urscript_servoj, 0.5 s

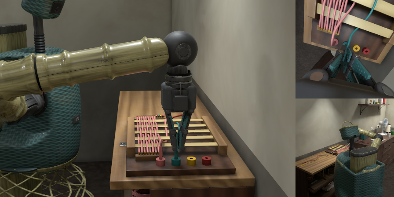R joints 131 60 62 89 -71 -98 -84, 740 -479 89, 0 1 -100, 94 34 0, 4. Torso joints 366. Base. Camera 925 -1334 432, -28 92 -26, 96 29 0
servoj([2.2820, 1.0466, 1.0829, 1.5606, -1.2321, -1.7166, -1.4685])
rq_move(247)
set_torso([0.366])
set_base([0.000, 0.000, 0.0000])

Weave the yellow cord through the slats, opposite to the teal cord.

servoj([2.2882, 1.0422, 1.0833, 1.5467, -1.2273, -1.7260, -1.4773])
rq_move(205)
set_base([0.000, 0.000, 0.0001])
